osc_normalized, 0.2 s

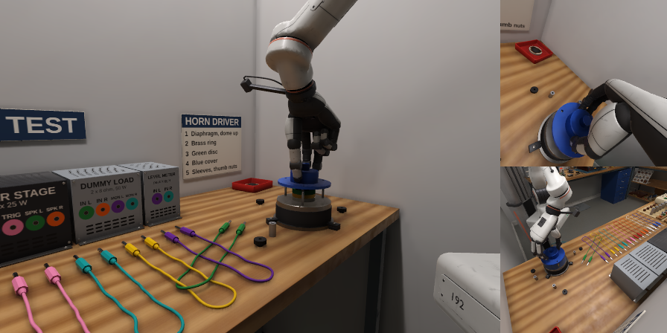R 314 -431 930, -2 1 -100, -50 -86 0, 61, tips 22 26 177, 34 108 178, 9 108 178, -14 60 80, -31 59 73. Base. Camera 422 260 1038, 4 -99 -14, -100 -4 0

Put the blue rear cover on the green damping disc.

[-0.002, 0.001, -0.016, 0.000, 0.000, 0.000, 0.33, 0.000, 0.000, 0.000, 0.000, 0.000, 0.000, 0.000, 0.000, 0.000, 0.000, 0.000, 0.000, 0.000, 0.000, 0.000, 0.000, 0.000, 0.000]
